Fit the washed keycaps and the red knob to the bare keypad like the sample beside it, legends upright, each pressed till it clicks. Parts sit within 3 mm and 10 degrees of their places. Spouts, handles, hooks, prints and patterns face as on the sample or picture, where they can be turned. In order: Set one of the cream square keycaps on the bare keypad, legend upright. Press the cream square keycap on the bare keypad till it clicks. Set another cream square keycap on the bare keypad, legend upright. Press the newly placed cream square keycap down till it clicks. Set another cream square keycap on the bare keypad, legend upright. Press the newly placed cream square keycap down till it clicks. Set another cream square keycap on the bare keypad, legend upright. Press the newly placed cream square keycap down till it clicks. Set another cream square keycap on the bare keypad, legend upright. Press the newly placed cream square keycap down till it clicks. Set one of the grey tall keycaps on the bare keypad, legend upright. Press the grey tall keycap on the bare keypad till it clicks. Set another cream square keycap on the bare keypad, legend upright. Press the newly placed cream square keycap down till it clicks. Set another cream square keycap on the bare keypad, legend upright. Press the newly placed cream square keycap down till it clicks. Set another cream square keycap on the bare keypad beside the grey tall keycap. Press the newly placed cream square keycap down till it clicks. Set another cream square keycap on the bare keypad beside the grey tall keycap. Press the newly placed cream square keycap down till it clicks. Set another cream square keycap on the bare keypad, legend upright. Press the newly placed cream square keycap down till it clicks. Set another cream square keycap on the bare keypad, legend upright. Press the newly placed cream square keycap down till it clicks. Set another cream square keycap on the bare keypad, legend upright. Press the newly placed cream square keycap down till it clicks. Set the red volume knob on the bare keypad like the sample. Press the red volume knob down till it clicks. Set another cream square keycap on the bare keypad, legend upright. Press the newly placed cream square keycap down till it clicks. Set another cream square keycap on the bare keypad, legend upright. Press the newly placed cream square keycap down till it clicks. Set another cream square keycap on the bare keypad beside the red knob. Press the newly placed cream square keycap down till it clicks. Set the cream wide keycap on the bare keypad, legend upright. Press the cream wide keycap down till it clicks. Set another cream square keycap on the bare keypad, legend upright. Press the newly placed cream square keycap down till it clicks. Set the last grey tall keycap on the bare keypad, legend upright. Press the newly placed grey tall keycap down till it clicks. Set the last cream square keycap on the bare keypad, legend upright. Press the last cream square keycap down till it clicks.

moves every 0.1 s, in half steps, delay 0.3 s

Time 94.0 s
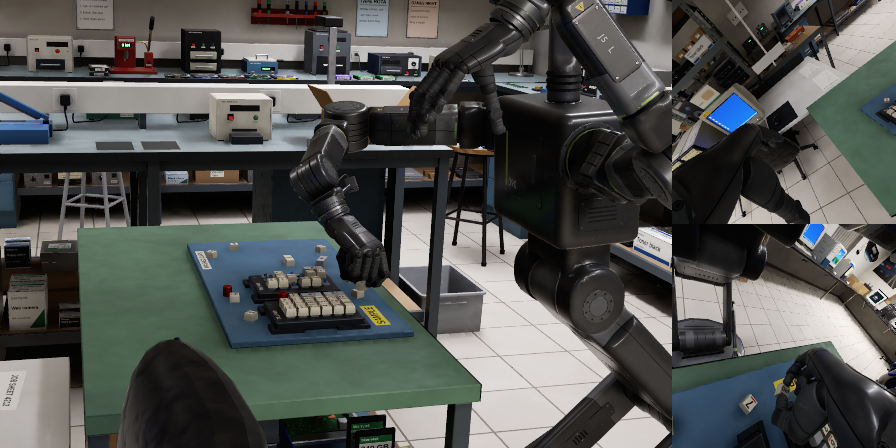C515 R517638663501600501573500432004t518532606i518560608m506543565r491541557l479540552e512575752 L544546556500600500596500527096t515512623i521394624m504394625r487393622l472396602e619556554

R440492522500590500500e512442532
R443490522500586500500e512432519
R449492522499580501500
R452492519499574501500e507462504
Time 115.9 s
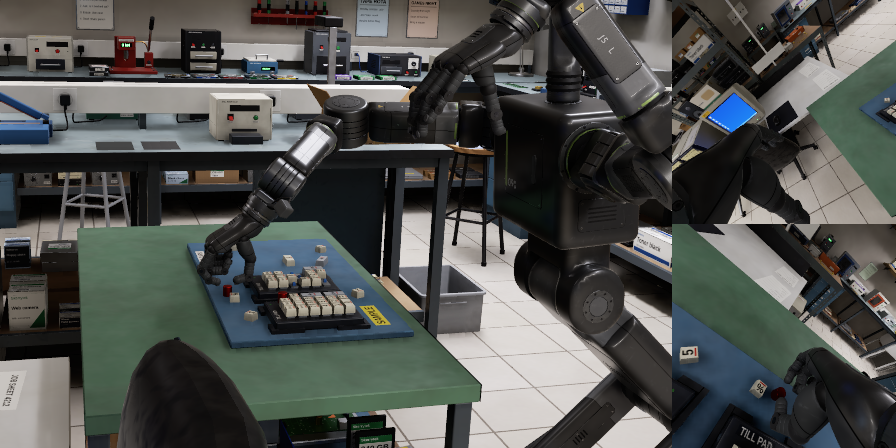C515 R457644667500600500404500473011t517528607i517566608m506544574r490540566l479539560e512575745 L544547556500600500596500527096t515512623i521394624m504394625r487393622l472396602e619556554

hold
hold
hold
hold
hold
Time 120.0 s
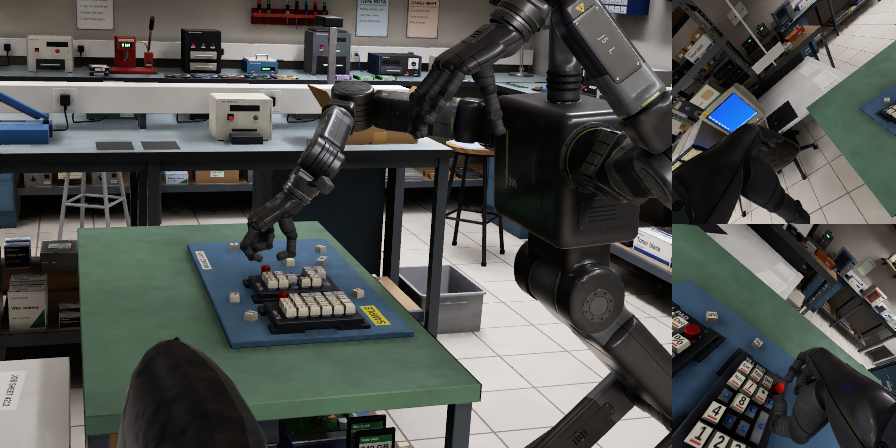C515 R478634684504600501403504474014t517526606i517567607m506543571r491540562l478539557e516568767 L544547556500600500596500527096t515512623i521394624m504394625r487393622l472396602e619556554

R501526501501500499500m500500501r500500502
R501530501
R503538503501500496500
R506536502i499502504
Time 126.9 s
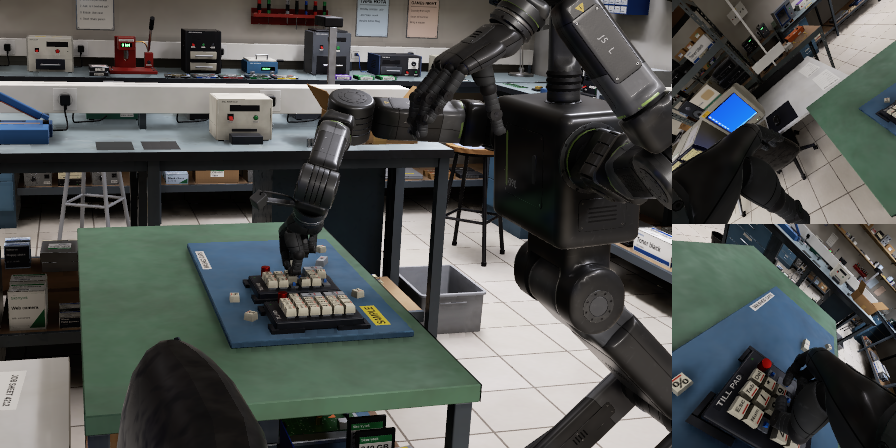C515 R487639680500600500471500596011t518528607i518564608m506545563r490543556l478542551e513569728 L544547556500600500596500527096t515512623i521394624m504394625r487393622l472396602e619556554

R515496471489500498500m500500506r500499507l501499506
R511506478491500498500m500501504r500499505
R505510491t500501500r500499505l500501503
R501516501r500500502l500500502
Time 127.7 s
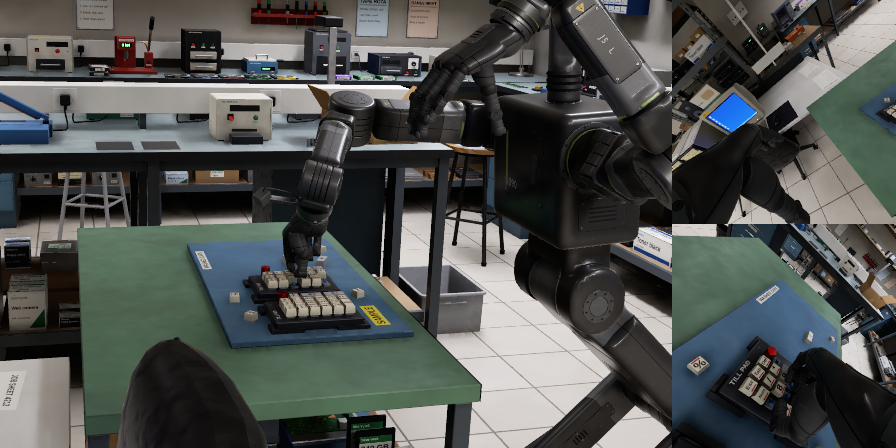C515 R489639674501600493471507596014t517526607i518566606m506544574r490541566l479539559e513570726 L544547556500600500596500527096t515512623i521394624m504394625r487393622l472396602e619556554

R501528499i498504506
Ri498505508
Ri498506509
Ri498507509
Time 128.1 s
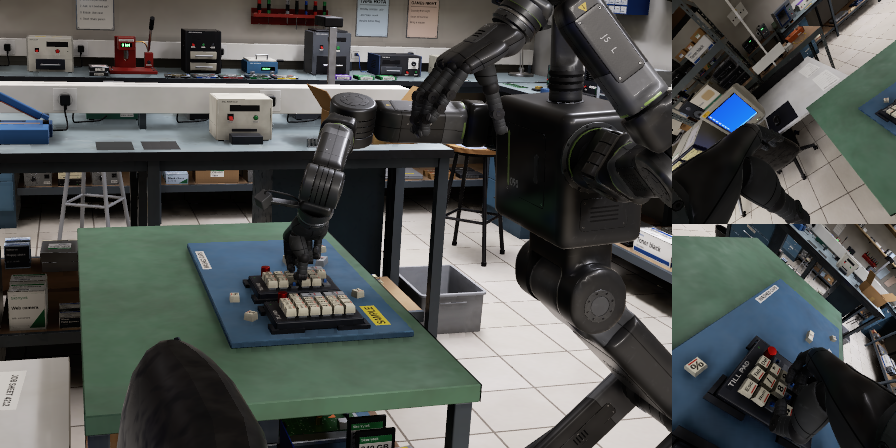C515 R489640674500600493472506596012t517527607i518564603m506544574r490540566l479539559e513571726 L545547556500600500596500527096t515512623i521394624m504394625r487393622l472396602e619556554

R503512497497496495500t500501500i498505506
R504486498497492495500t500503499i499502504m500500499r500500499l500500499e499486504
R514474499497474495500t501506498i500498501m500500497r500500497l501500497e498470517
R528474501499448499500t501507498i501494498e497466527
R543482500501426501500t500499500i500499500m500500501r500500501l500500501e498468533
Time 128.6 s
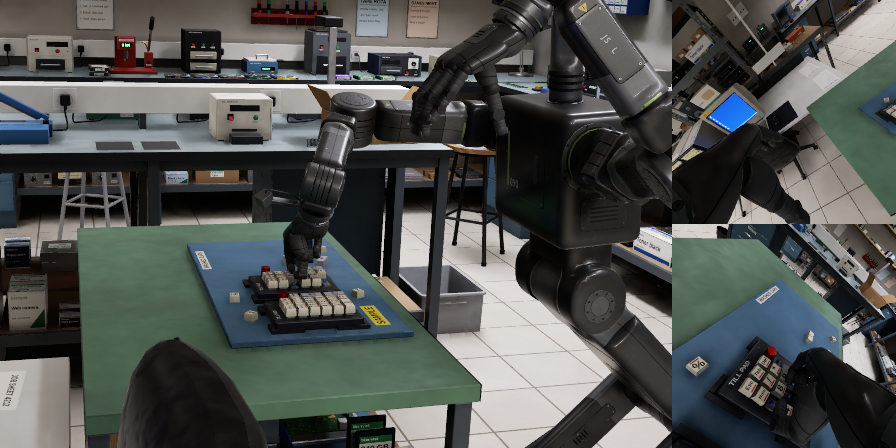C515 R489639674501600493469507595013t517528606i517567607m506544574r490540566l479539559e513569726 L545547556500600500596500527096t515512623i521394624m504394625r487393622l472396602e619556554

R550492501503412503500t500496501l500500502e499468534
R551496500503408503500i499503502
R548500500503406503500t500498501l500500501
R549502498501408501500
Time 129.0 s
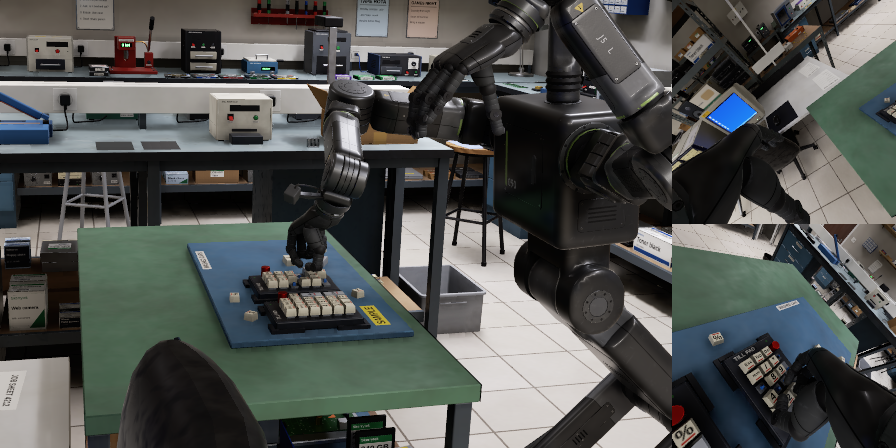C515 R497635673504600495430506571009t517530605i518564607m506544573r491540565l479539559e513563733 L544547556500600500596500527096t515512623i521394624m504394625r487393622l472396602e619556554

R551502500500408503500e502482549
R551504500499408504500e504480549
R550508501499408504500
R547512501499412504500
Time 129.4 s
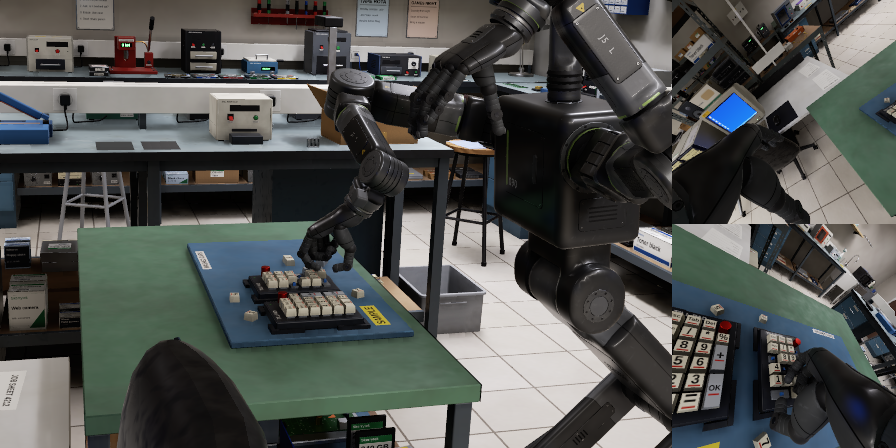C515 R507636673503600500401503513012t518528606i517566608m506544574r490540566l479539559e513559742 L544547556500600500596500527096t515512623i521394624m504394625r487393622l472396602e619556554

R544520502499422501500
R533522502499442501500e504510535
R520524502499464501500e501508517
R510526501499482501500
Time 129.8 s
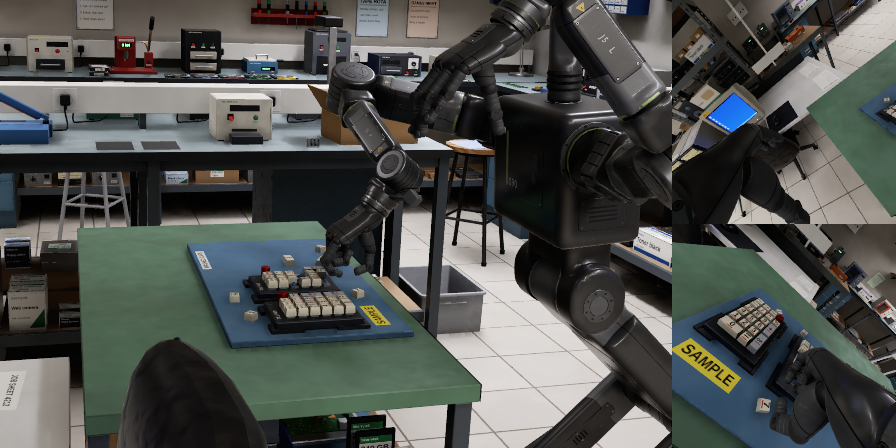C515 R516639673500600501412501453012t518528606i517566608m506544574r490540566l479539559e514558753 L544547556500600500596500527096t515512623i521394624m504394625r487393622l472396602e619556554

R504530501
R500522503
R500512503
hold
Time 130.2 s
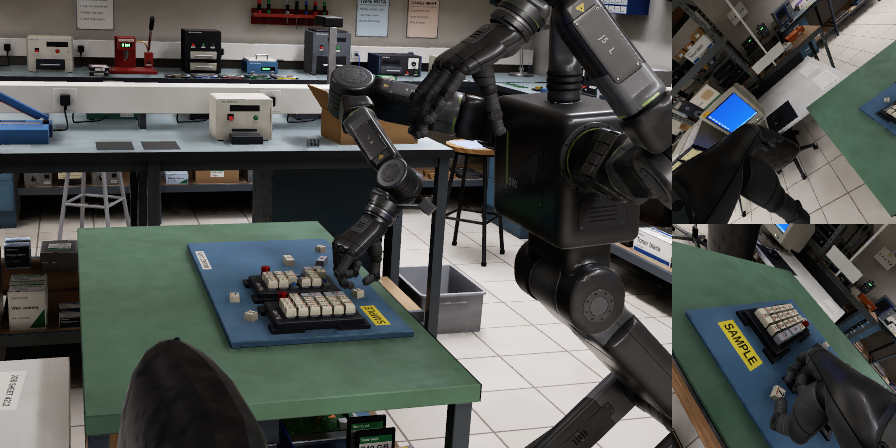C515 R519644673499600500421500438012t518528606i517566608m506544574r490540566l479539559e513561755 L544547556500600500596500527096t515512623i521394624m504394625r487393622l472396602e619556554

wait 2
Rt500505500i501495500
hold
Ri501494500
Rt500502500i500494500
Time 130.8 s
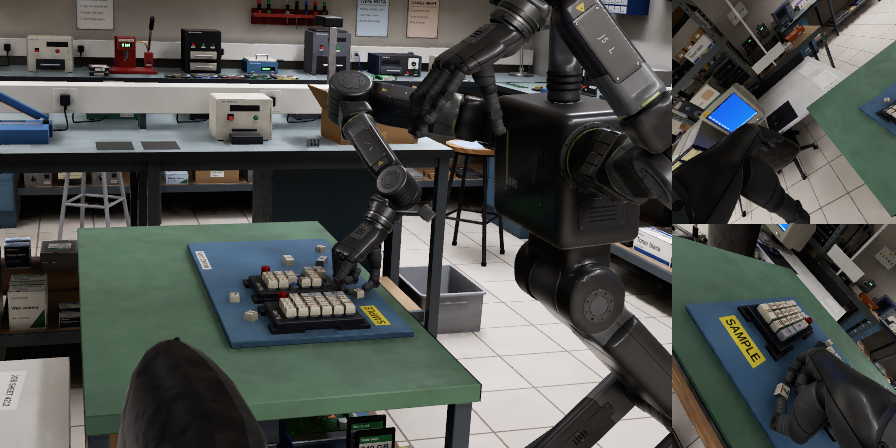C515 R519646673500600500421500438012t518528606i517566608m506544574r490540566l479539559e513563755 L544547556500600500596500527096t515512623i521394624m504394625r487393622l472396602e619556554

Rt500498500i500499500
Rt500500499i500497498
Rt500503497i501496496m500500497r500500497l500500497
Rt501505497i501495497l501500497
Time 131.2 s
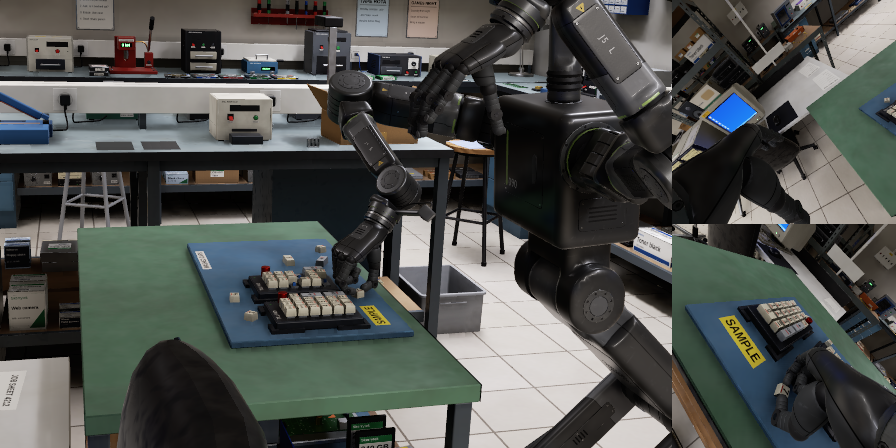C515 R519646673500600500421500439005t517532607i518560609m506544574r490540566l479539559e513563755 L544547556500600500596500527096t515512623i521394624m504394625r487393622l472396602e619556554

R500496503m500500497
R501494501t500506497i501493497m500500497r499500497l501501498
R497482500500494500500m500500497l501501498
R487468499500484500500m500500497r500500497l500500498
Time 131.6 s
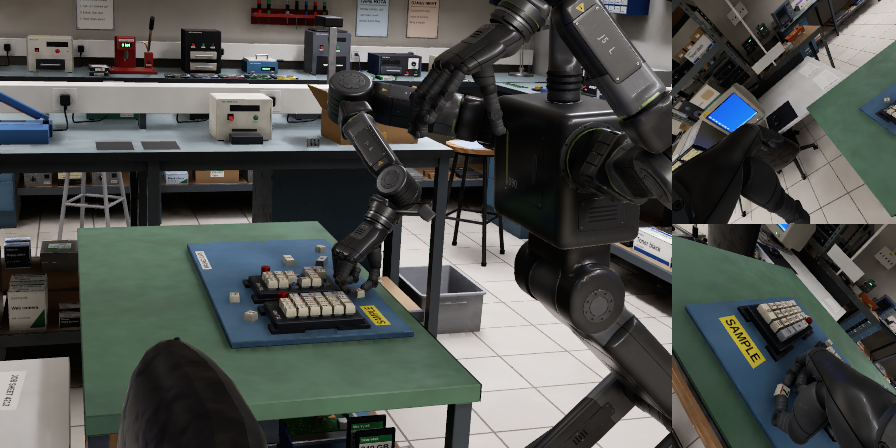C515 R519646673500600500421500439005t518532606i518560608m506544571r491540563l479539557e513563755 L544547556500600500596500527096t515512623i521394624m504394625r487393622l472396602e619556554

R472460499500468500500m500500497r500500497l500500498e513454530
R454462497500448500500e520440531
R449468497500442500500m500500497r500501497l500501498
R457476497499452499500
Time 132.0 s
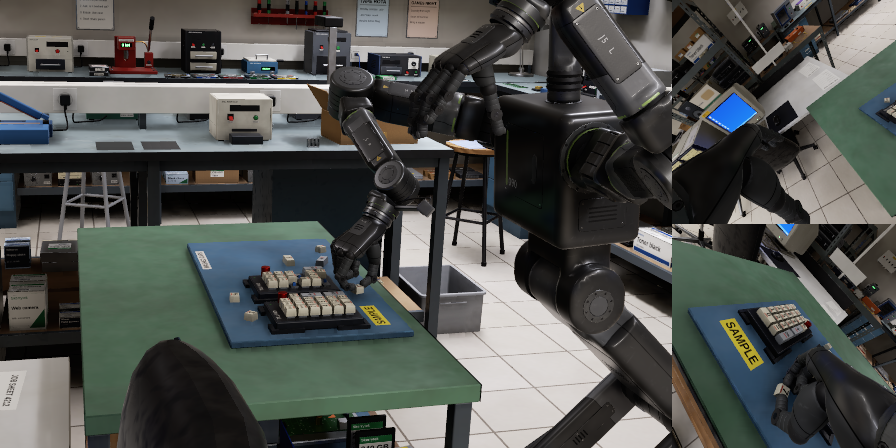C515 R517642672500600500426500433005t518532606i518560608m506544568r490540560l479540555e515557758 L544547556500600500596500527096t515512623i521394624m504394625r487393622l472396602e619556554

R470488498499464499500
R476492497500468500500m500501498r500501499l500501499
R474492499500470500500
R472490499499472501500e507470474
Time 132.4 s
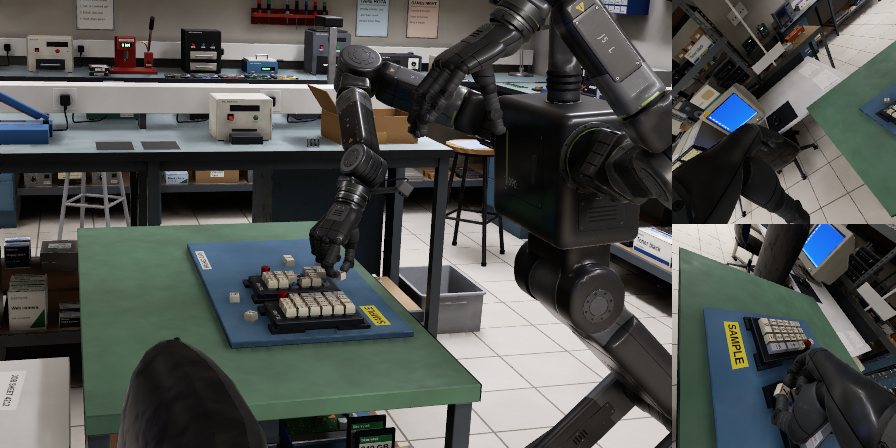C515 R508637671500600500454501411005t518532606i518560608m507544565r490541557l479541552e518547760 L544547556500600500596500527096t515512623i521394624m504394625r487393622l472396602e619556554

R473490497499472501500r499501499l500501499e496512502
R474494499500472500500
R476496500500470500500
R477496501500470500500e485584532
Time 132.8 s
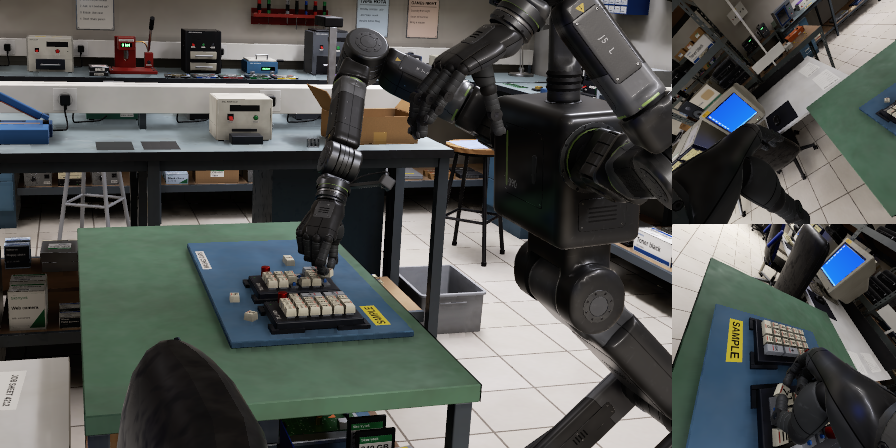C515 R502635670500600500473500404005t518532606i518560608m507545563r490542557l478542552e519542757 L544547556500600500596500527096t515512623i521394624m504394625r487393622l472396602e619556554

R477494499500470500500e487582523
R469494499500464500500
R459498498500452500500
R460504497497454500500
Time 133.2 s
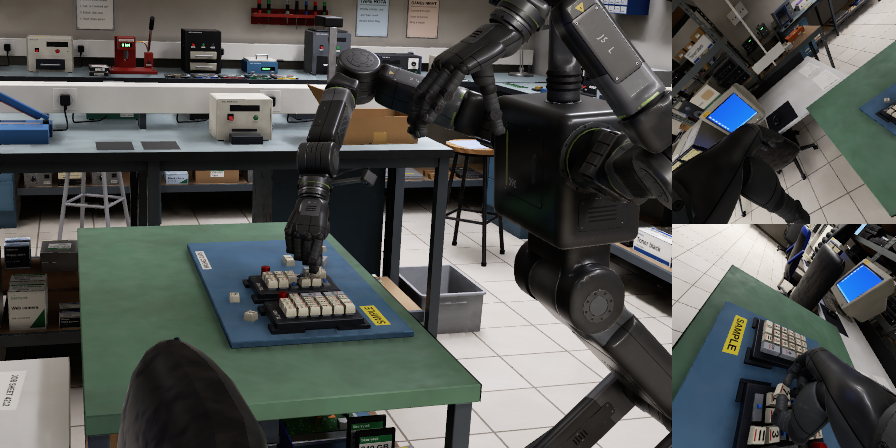C515 R497634670500600501493501400005t518532606i518560608m507545563r490543556l478542551e516558763 L544547556500600500596500527096t515512623i521394624m504394625r487393622l472396602e619556554

R474512499497468500500
R489512501499484501500
hold
R501500501
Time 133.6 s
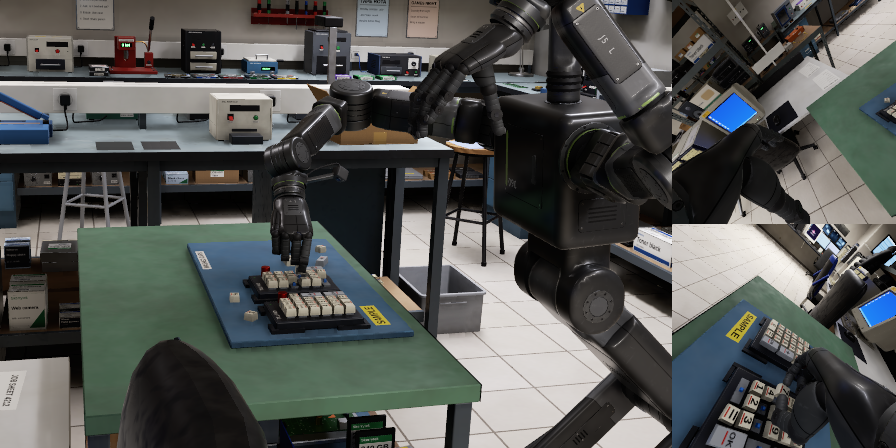C515 R489635669501600500522500402005t518532606i518560608m507545563r490543556l478542551e513570759 L544547556500600500596500527096t515512623i521394624m504394625r487393622l472396602e619556554

hold
hold
R500508503500496500500t499504498i501494497
R500516503501494501500t500501499i501498499
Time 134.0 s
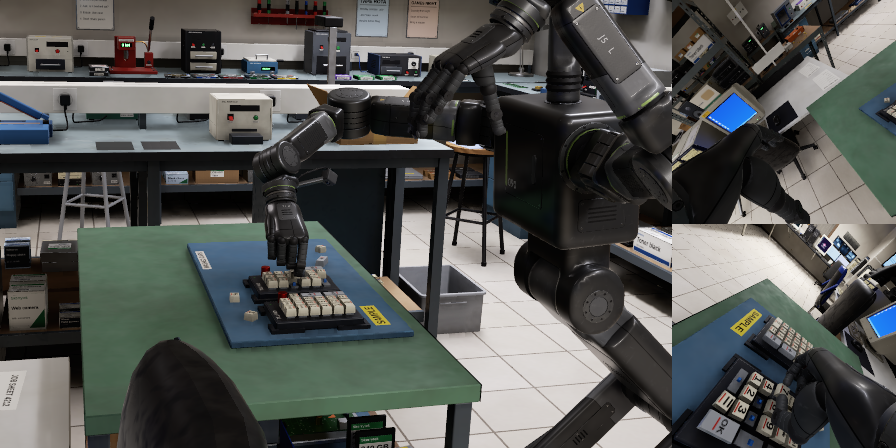C515 R489636669500600500526500403005t518532606i518560608m507545563r490543556l478542551e513571759 L544547556500600500596500527096t515512623i521394624m504394625r487393622l472396602e619556554

R500514503t500499500i500501500
hold
Rt500497500i499502500
R500494503t500496500i499504500m500500501
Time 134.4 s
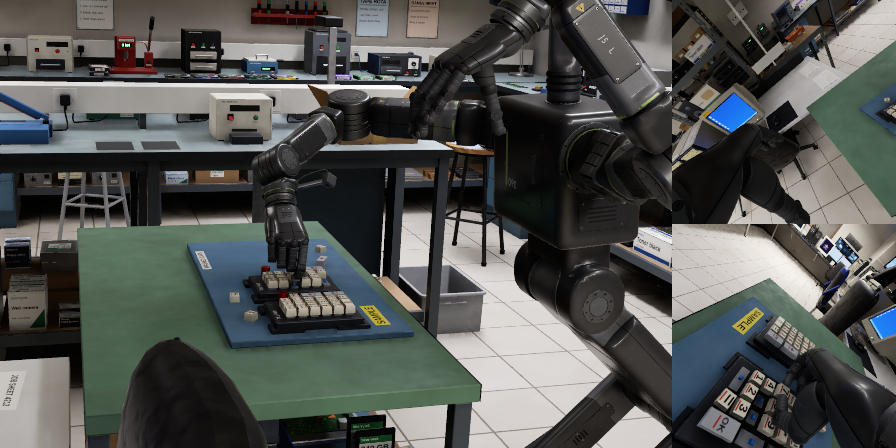C515 R488639669500600500529501404005t518532606i518561608m507545563r490543556l478542551e513573758 L544547556500600500596500527096t515512623i521394624m504394625r487393622l472396602e619556554

R499486507501500501500t500494501i499506500m500499503r500499502l500499501
R495478514504500501500t499497500m500499506r501497503l501498505
R490484526509500502500m500500506r500498506l500498503e502480504
R484496534511500502500m500500506r500499504l501498505e501482501
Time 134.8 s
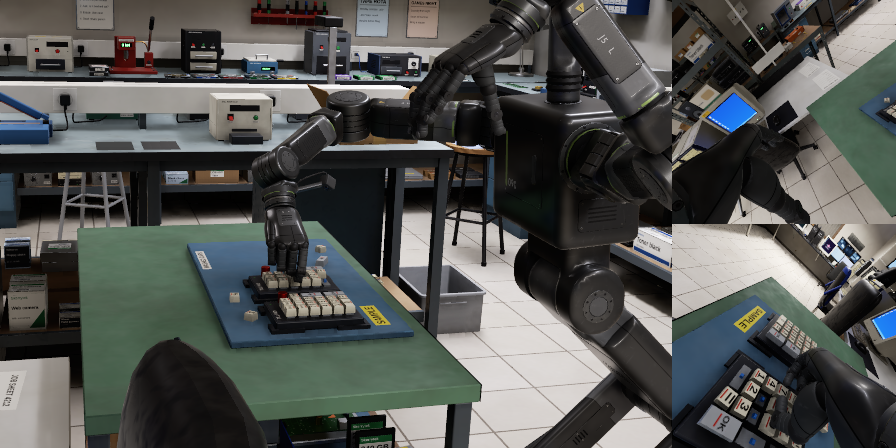C515 R488639669500600501529501404010t518529606i518563608m507545563r490543556l478542551e513572758 L544547556500600500596500527096t515512623i521394624m504394625r487393622l472396602e619556554

R489506525m500500505r500500503l500500503
R496510510m500499504r500500502
R500518503r500500502l500500502
R501522501501500501500r500500502
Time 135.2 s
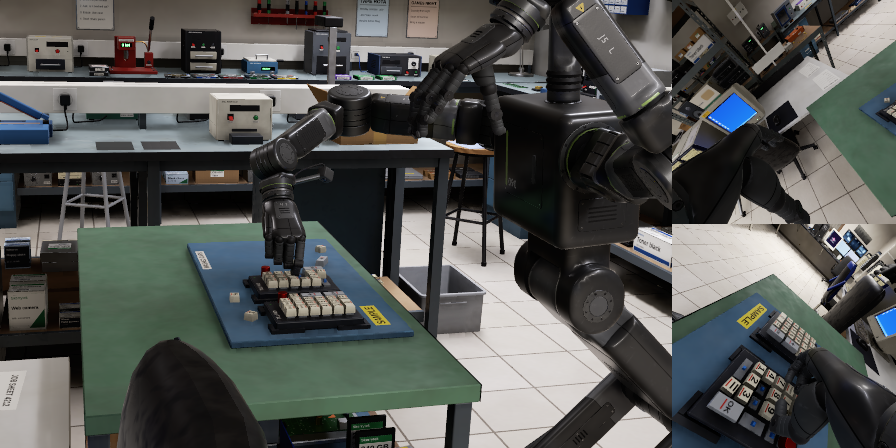C515 R486637674498600507529507404014t517527606i517567608m507544571r490540562l478540556e513569759 L544547556500600500596500527096t515512623i521394624m504394625r487393622l472396602e619556554

R503528503i500501500r500500502
R503536505r500500502l501500501
R502534507i499504504
hold
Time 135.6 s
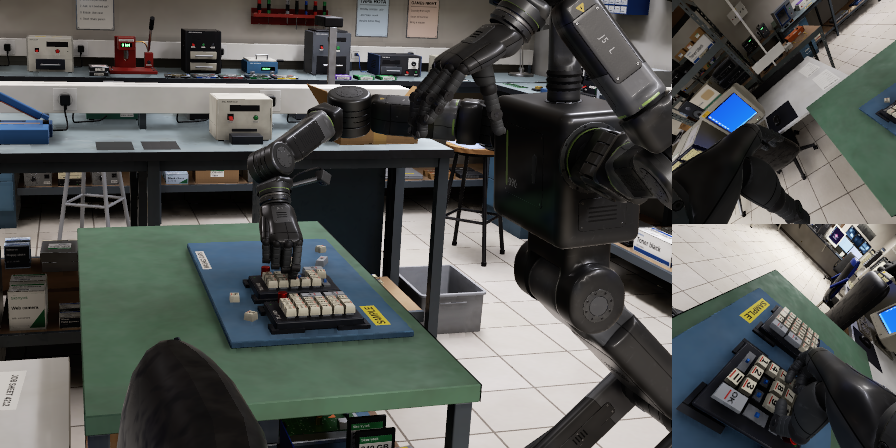C515 R485639674498600506528507404012t517527606i518565605m507543574r490540564l478540558e513571758 L545547556500600500596500527096t515512623i521394624m504394625r487393622l472396602e619556554

R503530508506498500500t500499501i498505506r500500501l500499501
Ri498506507
Ri498507508
R499514507t500500501i499505505
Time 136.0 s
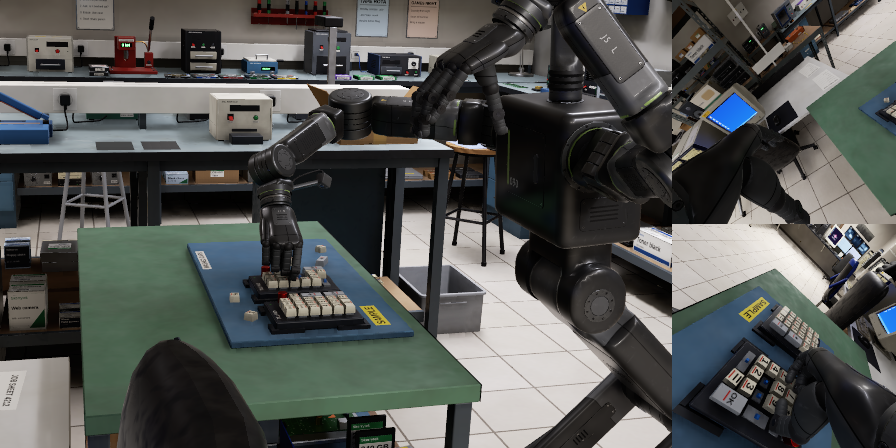C515 R485640674497600506528506404012t517527605i518565603m507543574r490540566l479540559e513571758 L545547556500600500596500527096t515512623i521394624m504394625r487393622l472396602e619556554

R495486506504500498500t500503500i499502504m500500499r500500499l500500499e498486493
R468474488501504499500t501506498i500499501m500500497r500500497l501500497e497486476
R428480460494510500500t501507498i501495499e491506438
R407498442493512499500t500499501i500500501m500500502r500500501l500500501e491530404
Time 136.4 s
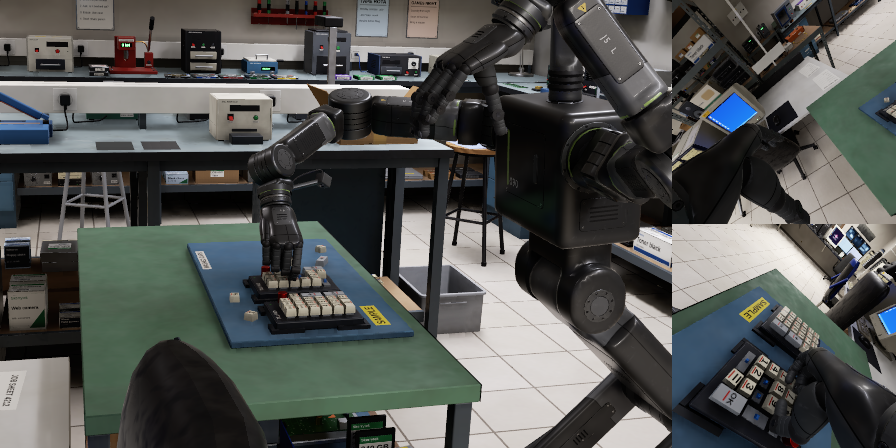C515 R485639674498600507529507405013t517526606i518565605m507543574r490540566l478539560e513571758 L545547556500600500596500527096t515512623i521394624m504394625r487393622l472396602e619556554

R409516443493512499500r500500502l500500502e496542390
R424522454493510499500e506542396
R450524472494508500500i500501500
R474526487496504502500
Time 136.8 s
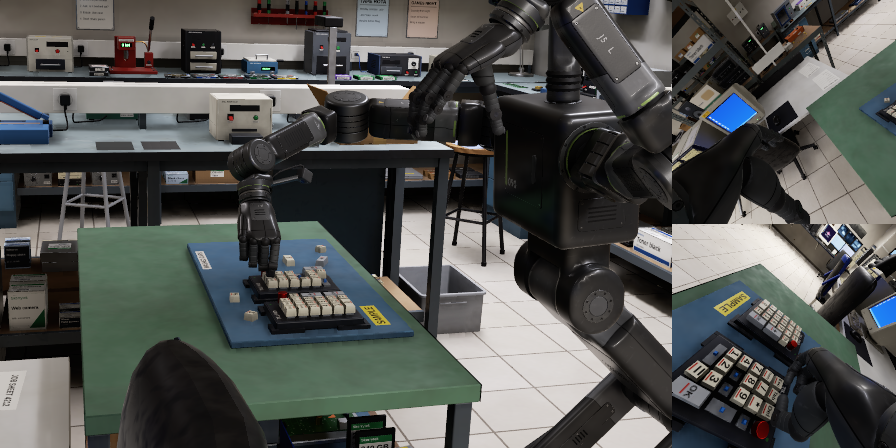C515 R471637665500600504523504403008t518531606i518564607m507543573r490540565l479539558e512575741 L544547556500600500596500527096t515512623i521394624m504394625r487393622l472396602e619556554

R490528496
R499528501
R500516503
hold
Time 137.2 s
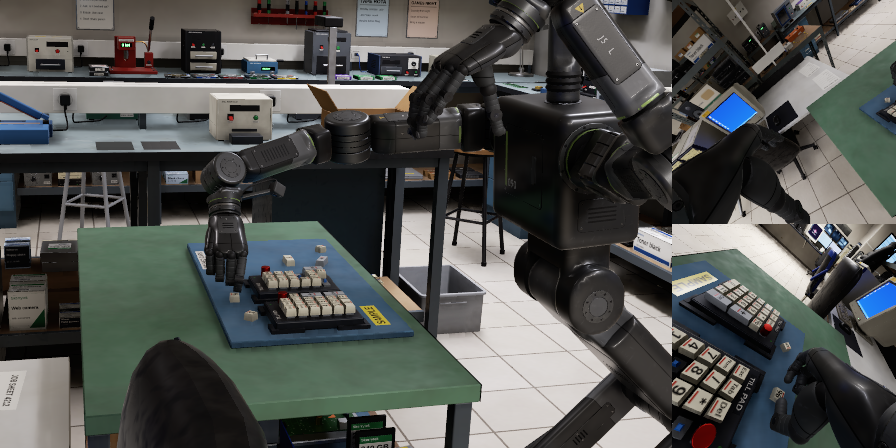C515 R461643659500600500518500402012t517528607i518566608m507543574r490540566l479539559e513581729 L544547556500600500596500527096t515512623i521394624m504394625r487393622l472396602e619556554

hold
hold
Rt500504500i500496500
Rt500505500i500495500
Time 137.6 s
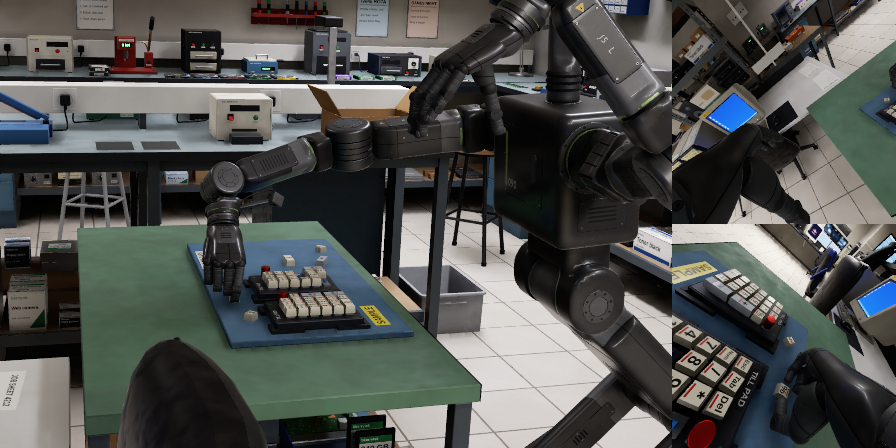C515 R461646659500600500518500402012t517528607i518566608m507543574r490540566l479539559e513583728 L544547556500600500596500527096t515512623i521394624m504394625r487393622l472396602e619556554

Ri500495500
Ri500495500
Ri500495500
Rt500498499i500499499
Rt501501498i501497498m500500498r500501499l500500499
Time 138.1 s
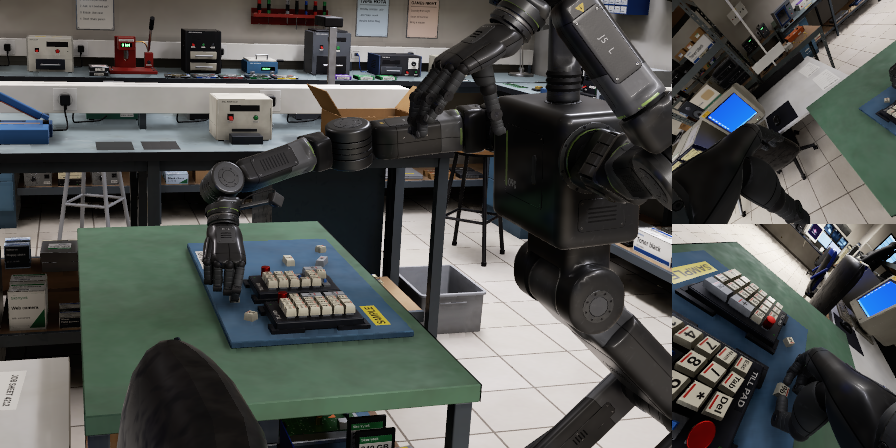C515 R461646659500600500518500402005t517532607i518562608m507543574r490540566l479539559e513583728 L544547556500600500596500527096t515512623i521394624m504394625r487393622l472396602e619556554

Rt501504497i501496497m500500497r500500497l501500497
Rt501505498m500500497
R501494501t500506497i501494497m500500497r500500497
R502486504500506500500i501493497m500500497r500500497l501501497
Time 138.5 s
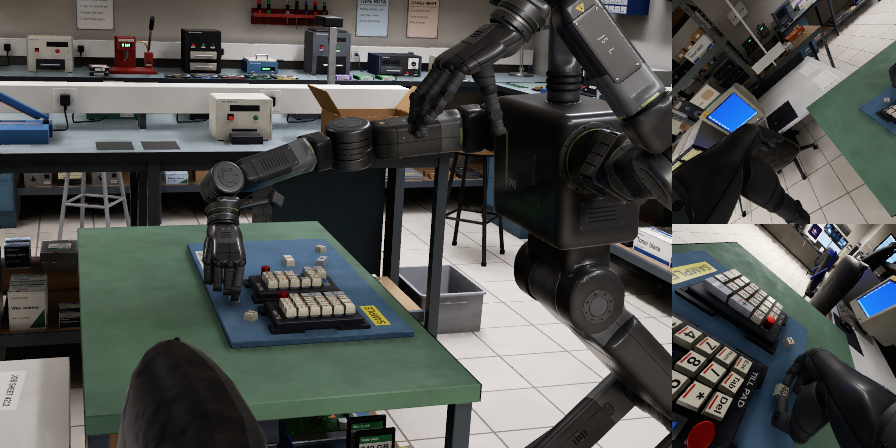C515 R461646659500600500518500402005t518531606i518560608m507543573r490540565l479539559e513583728 L544547556500600500596500527096t515512623i521394624m504394625r487393622l472396602e619556554

R506470508500522500500m500500497
R509460514500542500500m500500497r500500497
R515462519500560500500m500500497r500500497l500500498e494428585
R518468522500572500500e501406571
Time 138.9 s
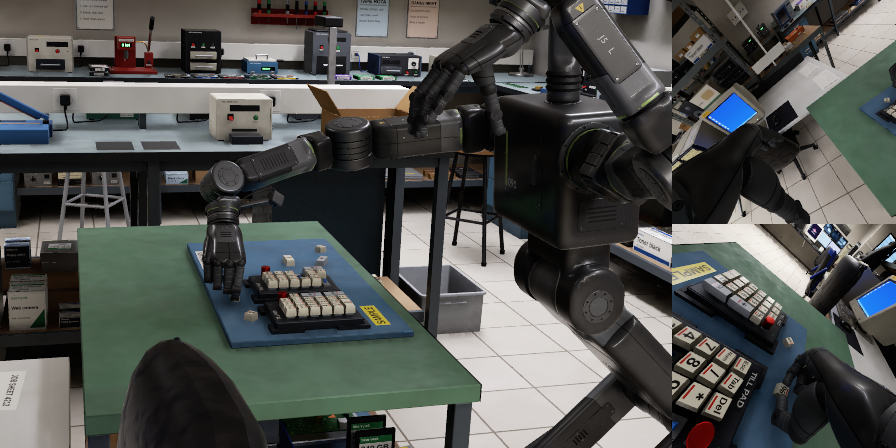C515 R461643660500600501512501401005t518532606i518560608m507543569r490540561l479540555e513580733 L544547556500600500596500527096t515512623i521394624m504394625r487393622l472396602e619556554

R520478523500572500500m500500497r500501498l500500498e508398542
R519486517499566499500e513400509
R518490513497562500500e520392475 Le500502500
R515492513499556499500m500501498r499501499l500501499e528390442
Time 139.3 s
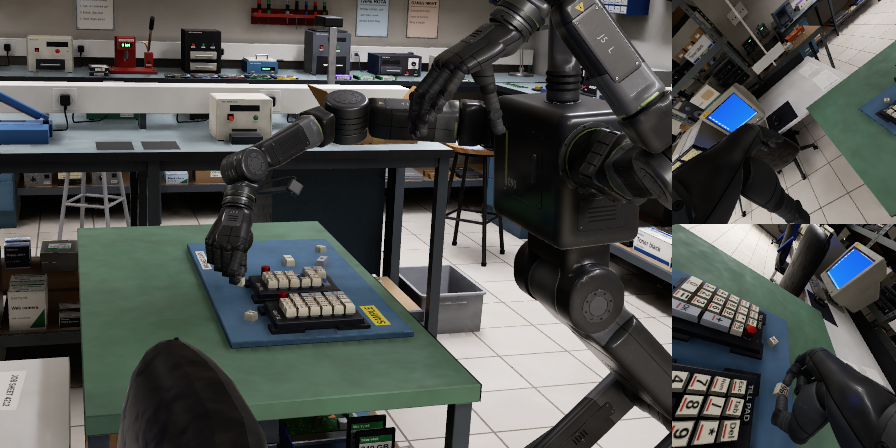C515 R464638663499600501473501404005t518532606i518560608m507543566r490540558l479540553e512563747 L544547556500600500596500527096t515512623i521394624m504394625r487393622l472396602e619556554

R512492516499550499500e530408436
R509492516500544500500e524440457
R509494516500540500500m500501499r500501499l500501499e513472479
R508496515500540500500e507486495
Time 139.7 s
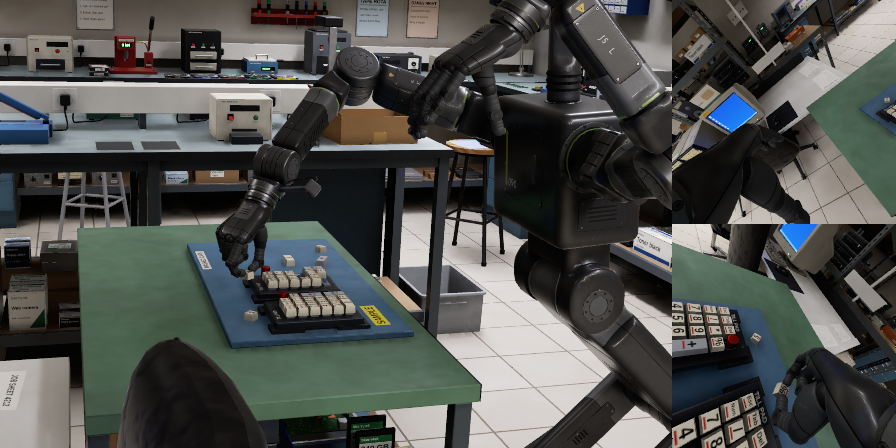C515 R467636666500600501436500423005t518532606i518560608m507544564r490541557l479540552e517542739 L544547556500600500596500527096t515512623i521394624m504394625r487393622l472396602e619556554

R509496514499544499500e499502504
R514494518500564500500e491518519
R521496524500586500500e480546525
R521492527499600501500e477560517
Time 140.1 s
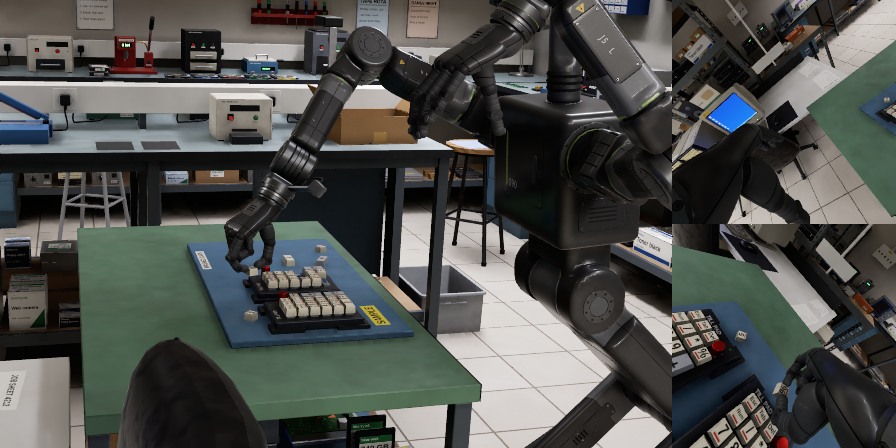C515 R468635669500600501417500444005t518532606i518560608m507545562r490542556l478541551e519538737 L544547556500600500596500527096t515512623i521394624m504394625r487393622l472396602e619556554

R524494530500606500500e477566496
R524494530500606500500
R524496530500606500500e493536456
R526496528501606499500e496536451
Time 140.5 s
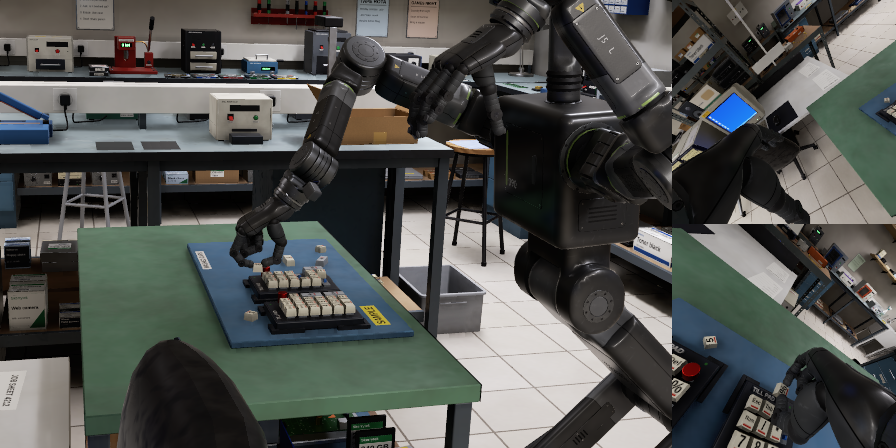C515 R472634673500600500400500500005t518532606i518560608m507545562r490542556l478541551e515549740 L544547556500600500596500527096t515512623i521394624m504394625r487393622l472396602e619555554

R526498528500604497500
R524498527500596497500
R521504527501586499500
R515512519501560499500
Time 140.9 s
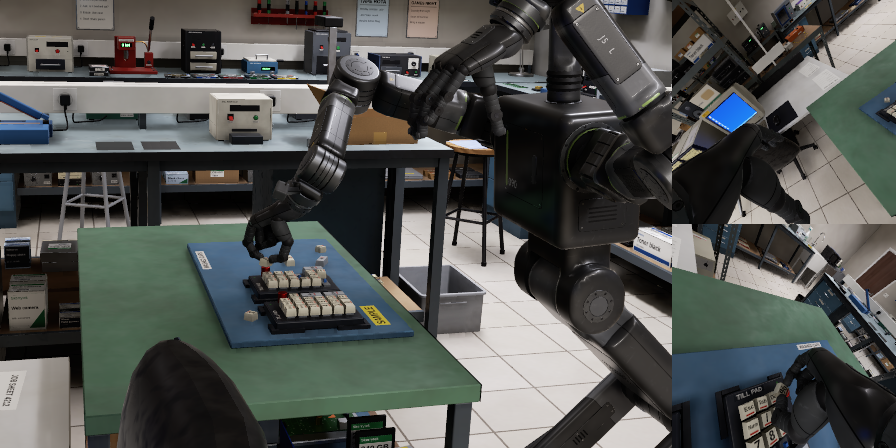C515 R477633679499600500426500568005t518532606i518560608m507545562r490542556l478541551e514556732 L544547556500600500596500527096t515512623i521394624m504394625r487393622l472396602e619556554

R509518511500534500500
R506514505500514500500
hold
hold
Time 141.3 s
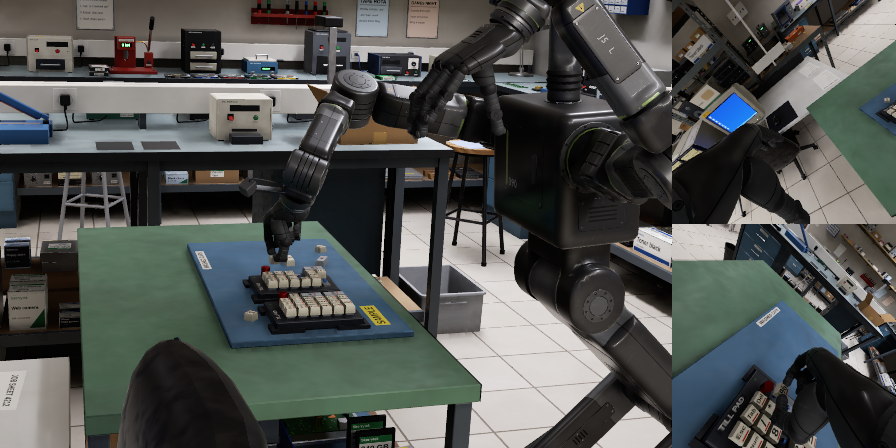C515 R480635683500600500471500596005t518532606i518560608m507545562r490542556l478541551e514561728 L544547556500600500596500527096t515512623i521394624m504394625r487393622l472396602e619556554

hold
R501510501499498499500t500503499i501496498
R501518501499494499500t500501500i500499500
R500514503t500499500i500501500
R500504503t500498500i500502500
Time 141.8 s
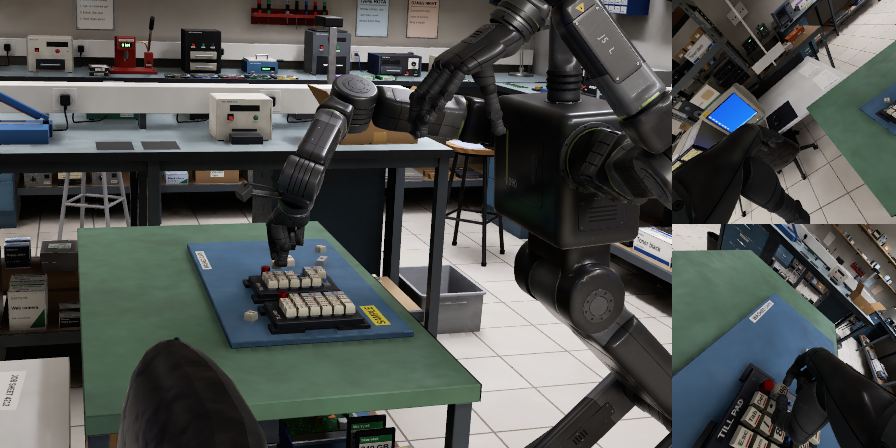C515 R480636683500600500473500596005t518532606i518560608m507545562r490542556l478541551e514562727 L544547556500600500596500527096t515512623i521394624m504394625r487393622l472396602e619556554

Rt500497500i500503500
R501496501t500496501i499503500
R504486496497500500500t500493502i499506500m500499504r500499502l500498502
R506478490496500499500t499494500m500499506r500498506l500498505
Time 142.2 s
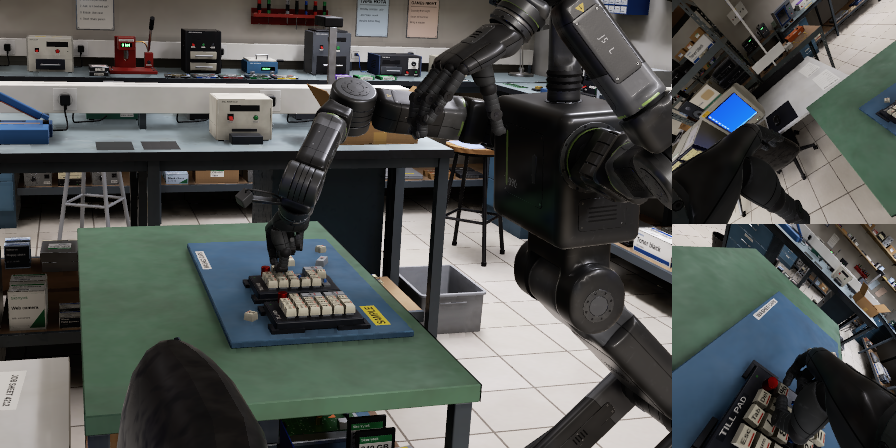C515 R480639683500600500471500596008t518531606i518562608m507545562r490542556l478541551e513564728 L544547556500600500596500527096t515512623i521394624m504394625r487393622l472396602e619556554

R511484478491500498500t500498499l500499504e502490491
R515496471490500496500t499501499m500500506l501500503e503494487
R514504478491500498500m500500506r500500502l501500504e501504490
R507508493r500500502l501499504e500508494
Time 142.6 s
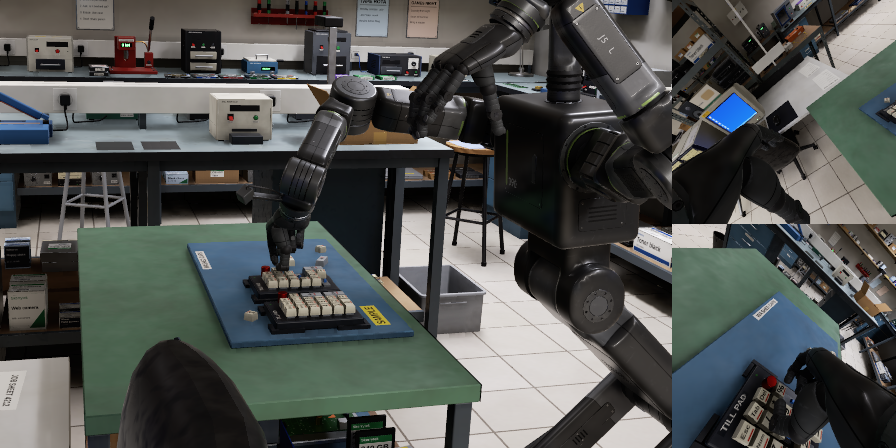C515 R481636681501600498471502596016t518525607i517567608m507544567r490540560l478539554e514562727 L544547556500600500596500527096t515512623i521394624m504394625r487393622l472396602e619556554

R501516501r500500502
R500522503m500500501r500500502
R501526501497500500500r500500502l500500501
R501532501
